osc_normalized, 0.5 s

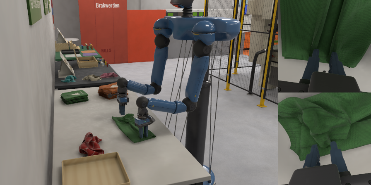R 448 -165 76, 3 0 -100, 18 98 1, 25. L 443 134 28, -5 1 -100, -100 -1 4, 24. Base. Camera 1197 1412 800, -47 -83 -31, -87 49 0

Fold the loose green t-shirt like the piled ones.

[-0.132, -0.090, 0.141, 0.023, -0.164, -0.300, 0.47, 0.034, -0.060, 0.133, -0.038, -0.080, -0.001, 0.50, 0.000, 0.000, 0.000]
